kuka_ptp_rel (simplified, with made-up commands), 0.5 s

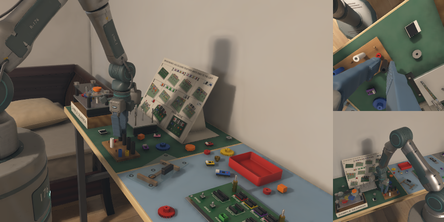R joints -48 40 113 1 27 71, 366 369 842, -1 0 -100, 41 91 0, 21. Torso joints 199. Base. Camera 418 -784 1363, 10 93 -35, 100 -9 5

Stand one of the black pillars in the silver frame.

PTP_REL {A1 0.04, A2 -0.22, A3 0.28, A4 0.06, A5 0.06, A6 -0.06}
GRIP(9.9)
